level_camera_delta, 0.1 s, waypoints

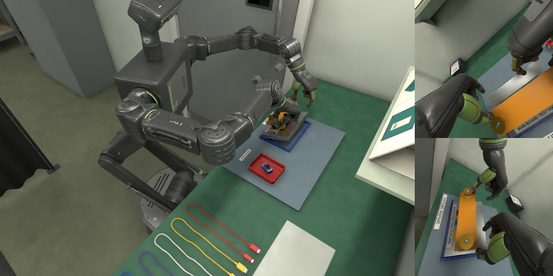R 266 690 745, 0 100 0, 92 0 39, 26, tips 12 20 124, 16 78 125, 6 44 74, -10 41 66, -21 39 59. L 365 679 854, 1 100 0, -73 1 68, 32, tips 13 -14 126, 15 -79 126, 6 -44 74, -10 -40 66, -22 -39 60. Base. Camera 804, -3 72 70, 100 4 0

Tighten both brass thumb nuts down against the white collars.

R498501502500500501507t503492500i500501501m500500500r500500500l500500500 L492510501500500501526t511524496i500500500m501501500r500500500l500500500 B500500499
